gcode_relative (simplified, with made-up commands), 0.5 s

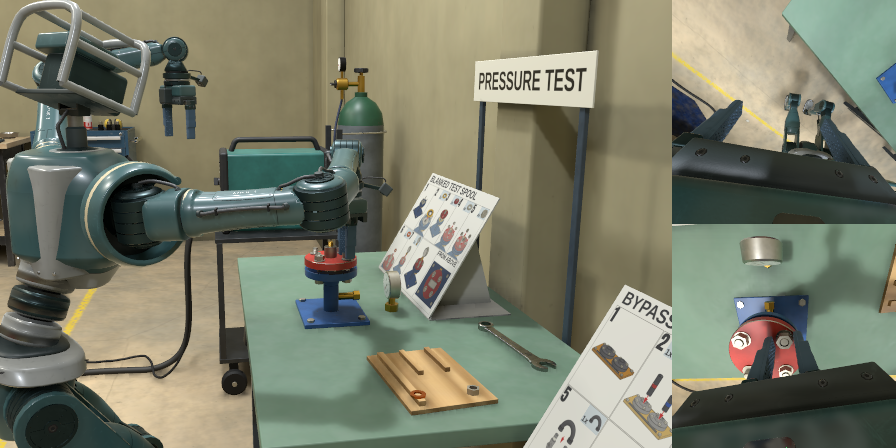R 493 -255 151, 1 1 -100, -33 -94 -1, 27. L 390 284 378, 0 0 -100, 0 -100 0, 110. Base. Camera -413 -1280 499, 64 74 -21, 76 -65 0

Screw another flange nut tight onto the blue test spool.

T1 G91 G1 X0.0 Y-0.1 Z0.0 A0.2 B-0.3 C14.8 S27.0
